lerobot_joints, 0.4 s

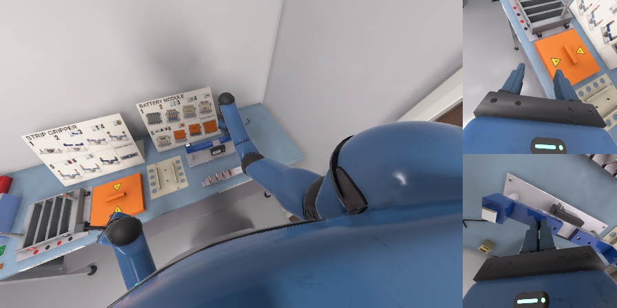R joints 3 37 73 0 -110 -37, 637 -245 139, 0 0 -100, -56 83 0, 8. L joints 0 -23 142 -37 -87 -134, 365 352 180, 43 61 -67, 82 -57 0, 59. Torso joints 745. Base. Camera 95 -29 809, 51 -22 -83, -41 -91 0
{"right_j1.pos": 2.9, "right_j2.pos": 36.8, "right_j3.pos": 72.8, "right_j4.pos": -0.2, "right_j5.pos": -109.7, "right_j6.pos": -37.2, "right_grip.pos": 9, "left_j1.pos": 0.3, "left_j2.pos": -23.0, "left_j3.pos": 141.5, "left_j4.pos": -37.3, "left_j5.pos": -86.7, "left_j6.pos": -133.9, "left_grip.pos": 63, "t1.pos": 745.5, "forward.pos": 0.0, "left.pos": 0.0, "turn_left.pos": 0.0}

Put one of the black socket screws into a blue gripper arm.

{"right_j1.pos": 2.9, "right_j2.pos": 36.5, "right_j3.pos": 71.6, "right_j4.pos": -0.2, "right_j5.pos": -108.1, "right_j6.pos": -37.2, "right_grip.pos": 0, "left_j1.pos": 0.3, "left_j2.pos": -23.0, "left_j3.pos": 141.5, "left_j4.pos": -37.3, "left_j5.pos": -86.7, "left_j6.pos": -133.9, "left_grip.pos": 63, "t1.pos": 745.5, "forward.pos": 0.0, "left.pos": 0.0, "turn_left.pos": 0.0}
